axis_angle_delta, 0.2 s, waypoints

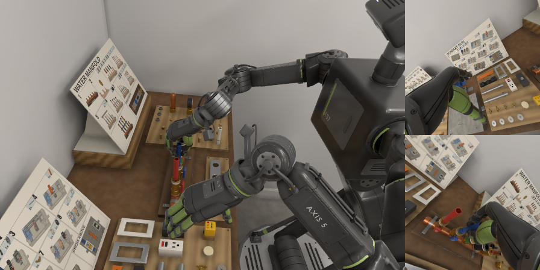R 555 -46 978, 0 -6 -100, 99 -13 1, 7, tips 14 33 124, 23 54 125, 6 57 126, -10 43 56, -22 42 50. L 519 299 1113, 0 0 -100, -100 0 0, 96, tips 15 12 123, 21 -106 124, 4 -106 125, -13 -107 122, -28 -104 102. Base. Camera 584 650 1635, -11 -76 -64, -99 8 8

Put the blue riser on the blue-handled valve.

right position: 0.0 0.0 -0.4; gripper: 0.0; thumb: 0.1 1.2 -0.3; index: -0.1 -0.4 -0.2; middle: -0.1 -0.9 -0.4; ring: 0.0 0.0 0.0; little: 0.1 -0.1 0.1
left position: 0.1 0.0 0.0; rotation: 0.47 -0.87 -0.15 0.1
base: 0.0 0.0 0.0
